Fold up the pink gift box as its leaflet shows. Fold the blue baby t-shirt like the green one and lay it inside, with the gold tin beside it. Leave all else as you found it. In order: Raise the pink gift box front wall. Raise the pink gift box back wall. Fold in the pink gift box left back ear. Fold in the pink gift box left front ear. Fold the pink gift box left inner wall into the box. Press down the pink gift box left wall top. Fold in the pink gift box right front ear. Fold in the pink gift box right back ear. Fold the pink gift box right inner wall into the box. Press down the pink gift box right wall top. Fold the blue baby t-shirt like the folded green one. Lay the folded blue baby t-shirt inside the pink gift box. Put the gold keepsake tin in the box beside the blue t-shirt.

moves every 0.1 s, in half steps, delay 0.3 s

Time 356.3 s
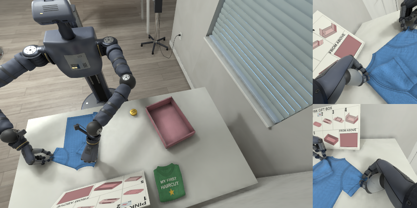C558 R359723293566574510518497402000t518536623i516557625m507544573r491541565l479539559e269667368 L421717293500600498534502594000t515461625i516447626m507455563r490457556l478458551e468661386

L510510502500496500500
L507512501500496500500
L505510502500496500500
L503506501
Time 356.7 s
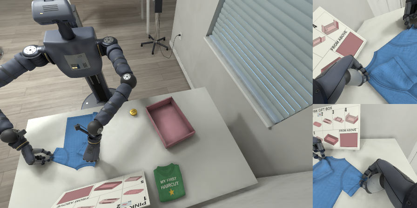C558 R359723293566574510518497402000t518536623i516557625m507544573r491541565l479539559e269667368 L422717293500600499530501595000t515461625i516447626m507455563r490457556l478458551e469661387

hold
L501502497
Le496492497
hold
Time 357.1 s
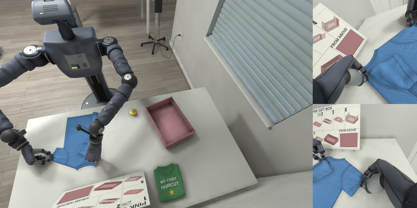C558 R359723293567574510518497402000t518536623i516557625m507544573r491541565l479539559e269667368 L424719294500600499527501596000t515461625i516447626m507455563r490457556l478458551e470661387

hold
hold
hold
Lt502482493i503517493m500500501l500500501
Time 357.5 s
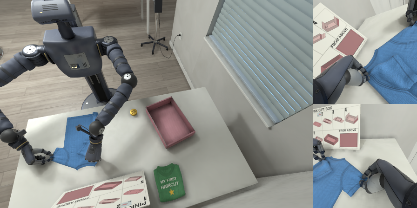C558 R359723293566574510518497402000t518536623i516557625m507544573r491541565l479539559e269666368 L424719293500600498527501596000t515461625i516447626m507455563r490457556l478458551e469660387

Lt501492496i501506497m500501505r500502504
Lt500505498i499493499m500499507r500503508l501501504
Lt499509499i497489499m500501509r500502506l501502505
Lt500510500i498488500m500500507
Lt500507501m500501504r500500502
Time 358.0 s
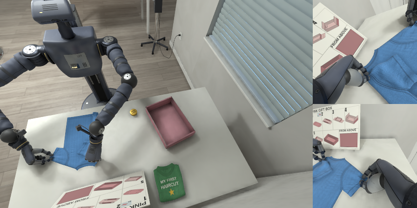C558 R359723293567574510518497402000t518536623i516557625m507544573r491541565l479539559e269666368 L424719294500600499527501596000t516462625i517447626m507456566r490458558l478458552e469660387

Lt500502500i500498500r500500502l500500502
Lr500500502
L500500500i500501500r500500502l500500502
hold
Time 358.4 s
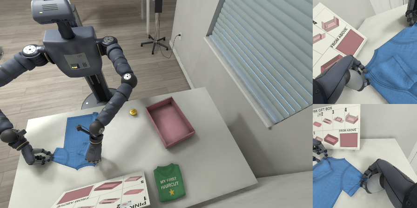C558 R359723293566574510518497402000t518536623i516557625m507544573r491541565l479539559e269666368 L424719294500600499527501596009t515470624i515436625m507456574r490460563l479460556e469660387

L500498500t500496500i500502500l500501501
L500496500t501491498i501507498m500500498r500500498l501501499
L499494498t501487497i502511497m500500497r500500497l501500498
L499490498t500503501i500498501m499500501r500500501l500500501
L500482500r500500502l500500502
L501472502t499509502l500500502
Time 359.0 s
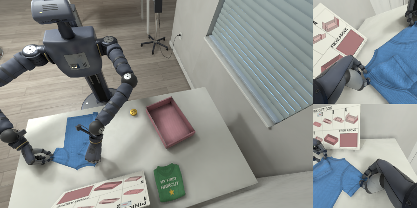C558 R359723293566574510518497402000t518536623i516557625m507544573r491541565l479539559e269666368 L424719294500600498527501596004t515467624i516439625m507456573r490460566l479461559e470660387

L501470502i499497500l500500501
L499472503
L491476509500498496500
R501510502 L481480520498494492500
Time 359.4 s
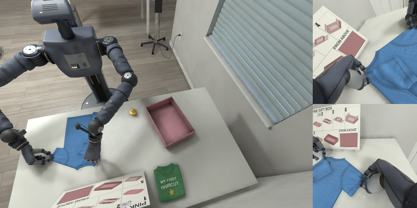C558 R359723293567574510518497402000t518536623i516557625m507544573r491541565l479539559e269666368 L424716294500600499527501596005t515468624i516438625m506456574r490460566l479461559e470658387

L465482534498492490500
L451482547498492490500e498462501
L438484557499492487500e491458500
L427486567499492487500e482464495
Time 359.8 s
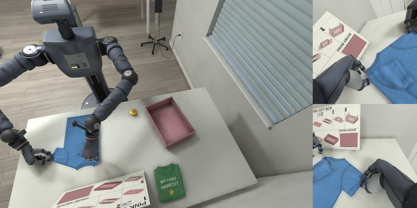C558 R359723293567574510518497402000t518536623i516557625m507544573r491541565l479539559e269666368 L422709296503600498525501597008t515470624i515437625m506456575r490460566l478461560e471654388

L423488571499492487500e473470490
L423490571499492489500e465470487
L427494567499492489500
L433498560500492487500
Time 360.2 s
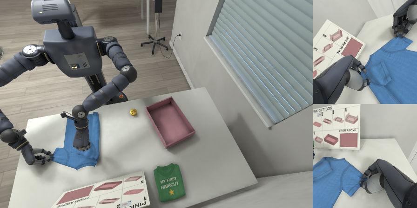C558 R359723293567574510518497402000t518536623i516557625m507544573r491541565l479539559e269666368 L410706309512599496520502598008t515470624i515437625m506456575r490460566l478461560e470647388

L435502559500492487500
L435506559500494485500
L432510558500494485500e423484481
L432514558499494483500e420504480
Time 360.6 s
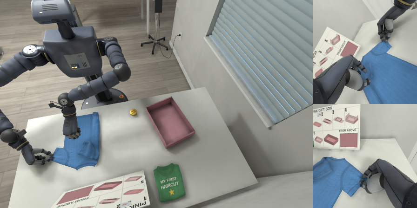C558 R359723293567574510518497402000t518536623i516557625m507544573r491541565l479539559e269666368 L395704323520598495514502599008t515470624i515437625m506456575r490460566l479461560e461641385

L432518558500492482500e422534479
L436520556501492484500e424560480
L442520551500494485500e427566485
L448522544499494483500e428566492
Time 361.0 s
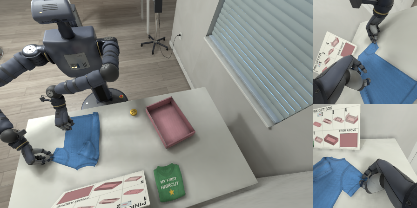C558 R359723293567574510518497402000t518536623i516557625m507544573r491541565l479539559e269666368 L383705335530595495510502600008t515470624i515437625m506456575r490460566l479461560e445640381

L459524535499494483500e433550498
Re500504500 L470524525500494485500e444538502
L481524516499494489500e464536503
R501508502 L488524508e479532503
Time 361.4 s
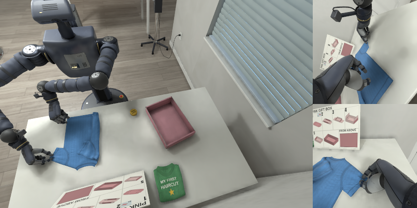C558 R359723293567574510518497402000t518536623i516557625m507544573r491541565l479539559e269666368 L369709348543590497504502600008t515470624i515437625m506456575r490460566l479461560e429653378

L494528505e495534503
L496530502e497544504
L496528502e500544504
R501510502 L498522501e500534504
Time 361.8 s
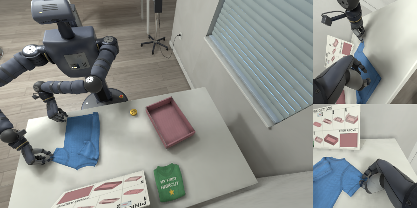C558 R359723293567574510518497402000t518536623i516557625m507544573r491541565l479539559e269666368 L364714352550586498500502600008t515470624i515437625m506456575r490460566l479461560e420661378

L500512500e504520503
R501508502
hold
hold
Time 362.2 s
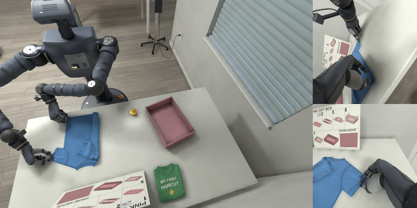C558 R359723293567574510518497402000t518536623i516557625m507544573r491541565l479539559e269666368 L364719353550587498500502600008t515470624i515437625m506456575r490460566l479461560e420669379

L497504499
L493510499
L492514502
L496512500
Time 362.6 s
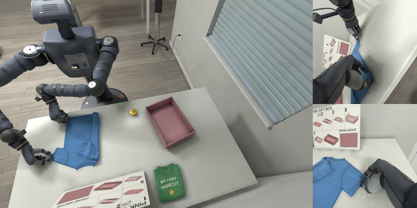C558 R359723293567574510518497402000t518536623i516557625m507544573r491541565l479539559e269666368 L364720353550587498501502600008t515470624i515437625m506456575r490460566l479461560e420670379

L499510498
hold
R500510500 L502506499
Lt503501501i500499501
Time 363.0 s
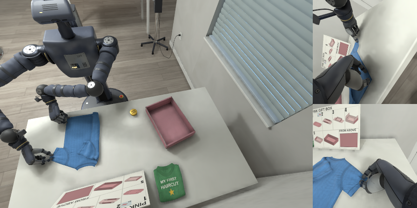C558 R359723293567574510518497402000t518536623i516557625m507544573r491541565l479539559e269666368 L362722353550586498500502600008t513470624i515437625m506456575r490460566l479461560e419671380

hold
Lt504502501i500499501
Li500498500
Lt504502500
Lt505502500
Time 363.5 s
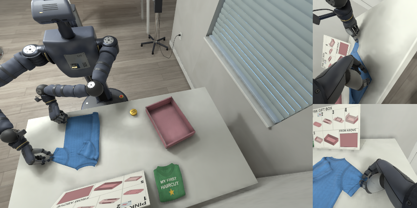C558 R359723293567574510518497402000t518536623i516557625m507544573r491541565l479539559e269666368 L362722353550586498501503600008t513469624i515437626m506456574r490460566l479461560e419671380

R501508502
hold
Lt505502501
Rt498503500i500496499 L501506497t502496501i500503501
Rt498508498i501491497m500500498r499500498l500500498 L502506495i500504500
Rt499514496i502486495m500500497r499500497 L501506493t501495500i500505500
R500508500t499513495i502487495m500500497l501500497 L503506492t502493500i501507500
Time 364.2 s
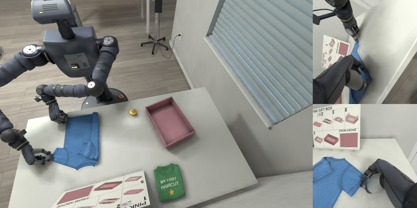C558 R359723293566574510518497402000t518536623i516557625m507544573r491541565l479539559e269666368 L362722353550586498501502600008t514470624i515437625m506456575r490460566l479461560e419671380

Rm500500497r500500497 L503506492t502493500
Rm500500497l501501498 Lt502494500i501506500
Rt499513495m500500497r500501497l500500498 L503506496t501493500i501507499
Rm500500497l500500498 L503506496t501493499i501507498
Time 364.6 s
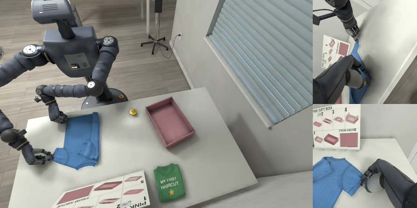C558 R359723294566574510519497402000t518539623i516554624m507544570r490541562l479539557e269666368 L362722352550586498501502600002t513466625i516441626m506456574r490460566l479461560e419671380

Rm500500497r500501497l500500498 Lt501493499i501508498
Ri502487495m500500497l500501498 Lt502494498i501506498
R500510500m500500497r500501498l500501498 Lt502488496i502513496m501500498r500500498l500500498
Rm500501498r500501498 Lt503481493i503519493m501500497r500500497l501500497
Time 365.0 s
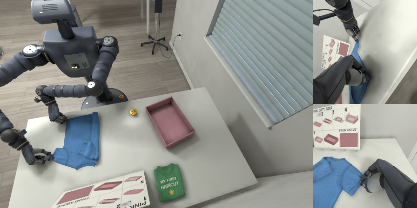C558 R359723294566574510518497402000t518539623i516554624m507544567r490541560l479540554e269666368 L362722351550586498501503600000t514461625i516445626m506456574r490460566l479461560e419671380

R500508500t499514495l500501499 L502504499t504479492i504521492m500500497
Rr500501499 Lt503479492m500500497r500500497l501499497
L500510500m500500497r500500497
Li503520492m500500497r500500497l500500498
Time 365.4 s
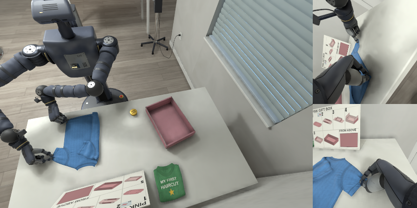C558 R359723294567574510518497402000t518539623i516553624m507545563r490542556l478541552e269666368 L363721351550586497500503600000t515460625i520447626m507456572r490460564l479461558e419671379

Lm500500497r500500497l500500498
Lm500500497l500500498
Lm500500497r500499497l500499498
R500504500501500502500 L502502499501500502500m500500497l500499498
R500498500501500506500 L504498498500500504500m500500497
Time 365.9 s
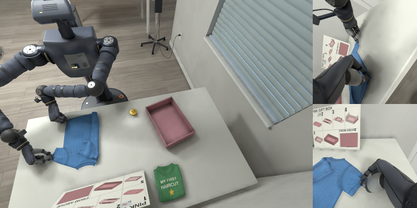C558 R359723294566574510519497402000t518538623i516553624m507545563r490543556l478541551e269666368 L363722351550587498501503600000t511460625i516447626m506456568r490460560l479460554e419671380

R502490499500500509500i503486494 L506494499499500507500m500499498r499499498l500499498
R506482499497500508500 L506490499499500507500m500499498
R506478499497500508500 L507488501499500507500t505485495i503515495
R506478499499500507500i501486494 L505488502497500508500t504489497i502510497r500498499
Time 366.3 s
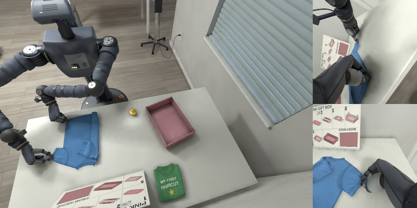C558 R359722294564576510519498402000t518539623i516553624m507545563r490543556l478541551e269665368 L363722351548588498501503600000t512460625i516447626m506456564r491459558l479459552e420671379

R508476498498500510500 L507488501498500510500
R511474499496500515500 L510486502498500514500m500500501r500499500l500500501
R517470499496500520500 L511486504497500517500
R522468501496500520500 L512486503497500517500i501511496
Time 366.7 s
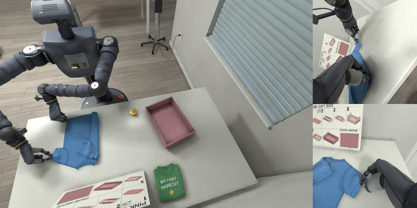C558 R360718293560579509519497402000t518539623i517553624m507545563r490543556l478541551e270662367 L364719351543590496501504600000t513460625i518447626m506455562r490458556l478458551e423671379

R525468502496500520500e523470483 L512486503497500517500e522502501
R525470502496500520500 L514486502497500517500e538502502
R528470503496500520500 L515488504495500518500e541504503
R530474504496500520500 L515490504495500518500
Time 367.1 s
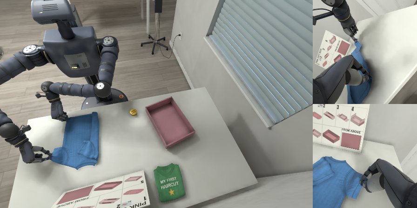C558 R363712293549587507519497402000t518539623i516553624m507545563r490543556l478541551e273658364 L366717352532595494500506600000t512459625i517446626m506455563r490457556l478458551e430671379

R530478504495500522500 L515490504497500517500
R532478503494500525500 L517490503496500520500
R526484503496500520500 L515494504497500517500
R514492502 L508498503498500510500
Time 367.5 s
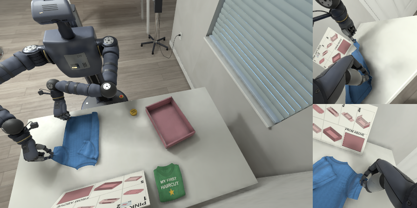C558 R369706293535593504519497402000t518539623i516553624m507545563r490543556l478541551e279652360 L368714352519598491499509600000t512459625i517446626m506455563r490457556l478458552e439672379

hold
hold
hold
hold
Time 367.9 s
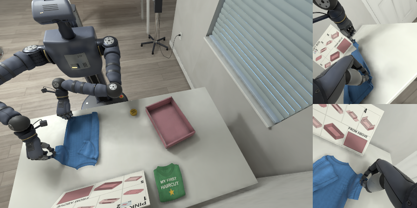C558 R373704294525597502519497402000t518539623i516553624m507545563r490543556l478541551e286648357 L371713353510599490498511599000t512459625i517446626m506455563r490457556l478458552e446674381

hold
hold
R512492503497500508500 L505496502499500507500
R527484505495500518500 L512494503496500515500
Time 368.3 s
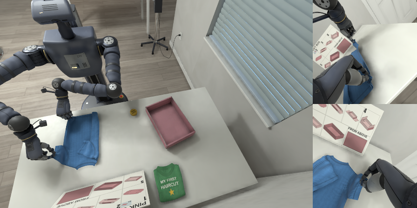C558 R372704294525597502519497402000t518539623i516553624m507545563r490543556l478541551e286648357 L370713353510599490498511599000t512459625i517446626m506455563r490457556l478458552e446674381

R538482506495498522500 L517494503496500520500
R536486507497500521500 L517494503496500520500
R531488505496500520500e553472486 L513496505495500518500
R531490505496500520500 L511498506495500518500
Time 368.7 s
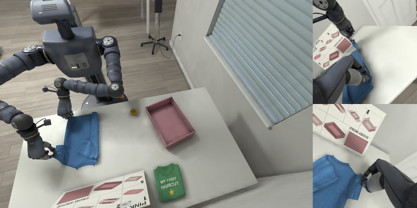C558 R374702294519598500520496402000t518539623i516553624m507545563r490543556l478541551e289646356 L371713353505599488497512599000t512459625i517446626m506455563r490457556l478458552e449675381

R534492506494500520500 L513498505498500519500
R534494506495500522500 L515498504498500519500
R534496506495500522500 L515498504495500518500
R532498507496500520500 L512498503495500518500e541512521
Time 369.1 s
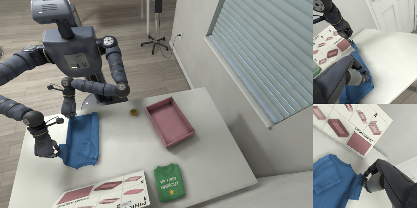C558 R381700295504600498521497402000t518539623i516553624m507545563r490543556l478541551e300641352 L373712354491598485495514599000t512459625i517447626m506455563r490457556l478458552e457679385

R532500507494500520500 L513502505496500520500
R534504506495500522500 L515502504495500522500
R536508507494500525500 L515504504495500522500
R536512507494500525500 L517506503495500522500
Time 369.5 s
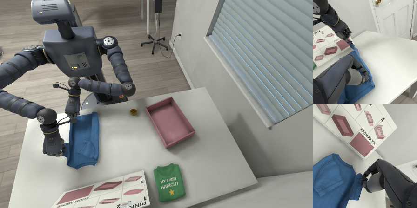C558 R389699296487599494521497402000t518539623i516553624m507545563r490543556l478541551e313638351 L376711354476595483493516598000t512459625i517447626m506455563r490457556l478458552e465682389

R536514507496500524500e574498507 L515506504495500522500
R535514508495500522500 L515506504495500522500
R534516506493500523500 L515508504495500522500
R532520507494500525500 L512510503495500522500
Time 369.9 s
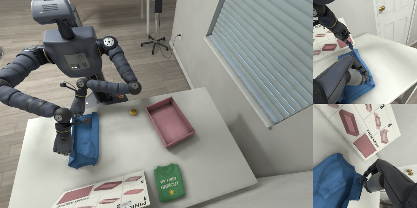C558 R396701297469595490522497402000t518539623i516553624m507545563r490543556l478541551e327637350 L379712355461590479490518598000t512459625i517447626m506455563r490457556l478458552e474687396

R529520506494500525500 L511510504495500522500e530518541
R527518505495500522500 L512510503497500521500e528516542
R524518504496500520500e554534512 L510510502496500520500
R522520505495500518500e545538512 L510508502495500518500
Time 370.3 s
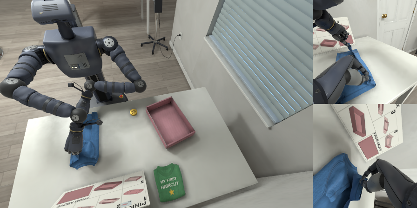C558 R401704298455588487522497403000t518539623i516553624m507545563r490543556l478541551e343639352 L381713355448582477487520597000t512459625i517447626m506455563r490457556l478458552e482693405

R521522503496500515500e542538514 L510510502495500518500
R520522504496500515500e541534516 L508510503497500517500
R518522505496500515500e541538516 L507510501497500517500
R517522503494498516500e539540517 L509510500495500518500
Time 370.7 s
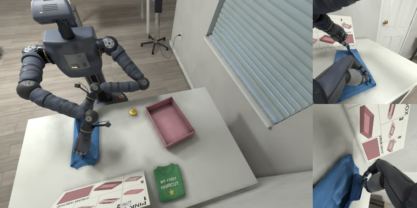C558 R407708299441579484522497403000t518539623i516553624m507545563r490543556l478541551e355645355 L383715356436572474484521597000t512459625i517447626m506455563r490457556l478458552e487697414

R517526503497498517500e539542522 L507512501495500518500
R514524502496500515500 L505512502497500517500
R508514503498500510500 L504508503
hold
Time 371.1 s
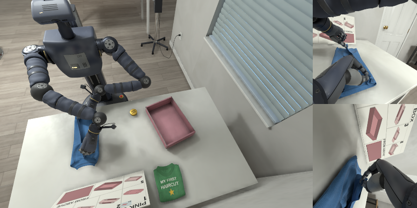C558 R410713300432571482523498403000t518539623i516554624m507545563r490543556l478541551e364654359 L385717356427562472482521596000t512459625i517447626m506455563r490457556l478458552e490701422

hold
hold
hold
hold
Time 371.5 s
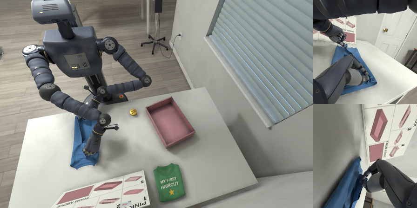C558 R412715300428567482523498403000t518539623i516554624m507545563r490543556l478541551e369658362 L385718356423558472480521596000t512459625i517447626m506455563r490457556l478458552e490704427

hold
L498498501
hold
hold
hold
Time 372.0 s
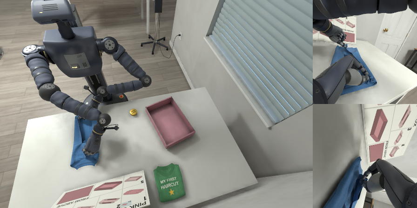C558 R412715300428567482523498403000t518539623i516554624m507545563r490543556l478541551e369658362 L385718356423558472480521596000t512459625i517447626m506455563r490457556l478458552e490704427

R504502500 L505502502499500503500
R508506503e507514506 L511502504
R511508506e510520507 L515502504
R511506504e508516507 L512502503499500503500
R510504502e511514508 L512502503
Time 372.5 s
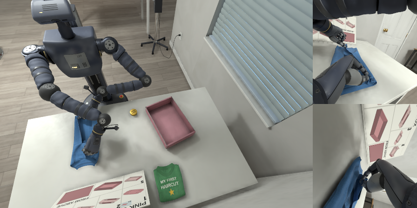C558 R412715300428567482523498403000t518539623i516554624m507545563r490543556l478541551e369659362 L385718356423557472480521596000t512459625i517447626m506455563r490457556l478458552e491704427

R510506502e511514510 L512504503
R511506504e513516509 L512502503499500503500
R511506504e511514510 L512504503
R505504502e507508506
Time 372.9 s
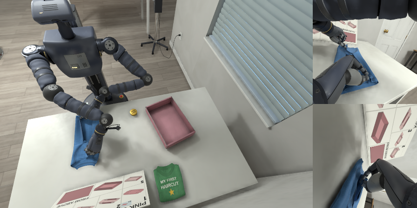C558 R414717301428567482523498403000t518539623i516553624m507545563r490543556l478541551e371662364 L388718357422556471480521596000t512459625i517447626m506455563r490457556l478458552e493704430

Re503502501
hold
hold
hold
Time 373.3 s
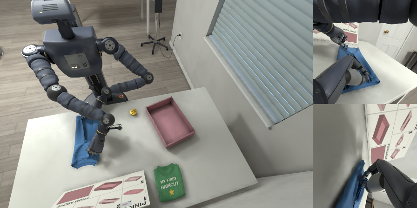C558 R416718302428567482523498403000t518539623i516553624m507545563r490543556l478541551e374665366 L391719358422555471480522595000t512459625i517447626m506455563r490457556l478458552e494703433

Rt499508497i502493497m500500502r500499502l500500501 Lt503496498i500505498m500501503r500501502l501501501
R500500500t498496500i500505500m500497505r500499503l501497503 Lt503506499i499494500m500500506r500503504l501502505
Rt498489501i499513501m499499509r500498508l501498507 Lt503513499i498487499m500500506r500502508l501502507
Rt498487501i498514501r500499505 Lt502514500i498485500m500500506r500501507
Rm500500505 Lm500500503l500501504
